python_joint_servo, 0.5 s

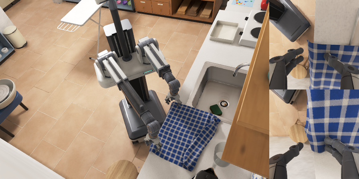R joints -13 88 276 -10 -87 -32, 743 -60 931, 6 -17 -98, 71 70 -8, 54, tips 0 -37 145, 12 34 146, -12 35 147. L joints 7 87 14 2 -89 -142, 471 209 929, -4 -5 -100, 71 70 -6, 52, tips 0 34 146, 12 -35 147, -12 -35 146. Torso joints 689. Camera 1329 -107 2336, -62 4 -78, 28 94 -17
right.servo_j([-0.219, 1.534, 0.276, -0.176, -1.515, -0.557])
right.gripper.move(0.054)
right.move_thumb(0.000, -0.037, 0.145)
right.move_index(0.012, 0.034, 0.146)
right.move_middle(-0.012, 0.035, 0.147)
left.servo_j([0.117, 1.514, 0.014, 0.041, -1.562, -2.479])
left.gripper.move(0.052)
left.move_thumb(0.000, 0.034, 0.146)
left.move_index(0.012, -0.035, 0.147)
left.move_middle(-0.012, -0.035, 0.146)
torso.move(0.689)

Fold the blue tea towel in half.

right.servo_j([-0.279, 1.526, 0.277, -0.202, -1.503, -0.500])
right.gripper.move(0.055)
right.move_thumb(0.000, -0.037, 0.146)
right.move_index(0.012, 0.036, 0.147)
right.move_middle(-0.012, 0.036, 0.146)
left.servo_j([0.162, 1.512, 0.030, 0.035, -1.564, -2.522])
left.gripper.move(0.056)
left.move_thumb(0.000, 0.038, 0.146)
left.move_middle(-0.012, -0.035, 0.147)
